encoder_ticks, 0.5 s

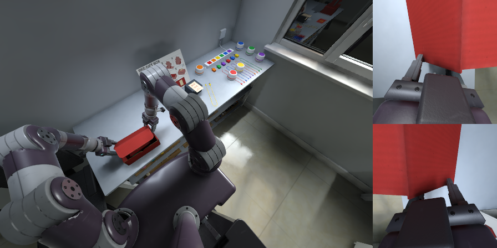R joints -2 39 34 86 46 24 -144, 468 -110 128, 6 30 -95, 97 20 12, 58. L joints 1 41 32 84 41 28 -146, 474 127 129, 3 -31 -95, -95 28 -12, 59. Torso joints 799. Base. Camera -6 -42 879, 39 -32 -86, -63 -78 0
2029,2490,2433,3023,2574,2326,413,58,2059,2515,2407,3004,2518,2366,384,59,799,0,0,2048

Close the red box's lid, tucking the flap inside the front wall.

2040,2468,2393,3072,2545,2339,434,58,2058,2537,2366,3034,2524,2358,378,58,799,0,0,2048
